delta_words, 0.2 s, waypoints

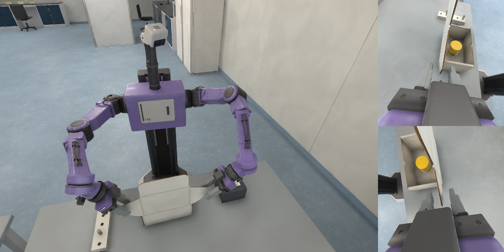R -242 694 413, 48 87 13, 25 0 -97, 41. L 69 714 494, -75 63 -20, -25 0 97, 41. Base. Camera 867, 0 60 80, 100 0 0

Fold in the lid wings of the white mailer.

R right 0 tipaway 0 L right 0 tipaway 0
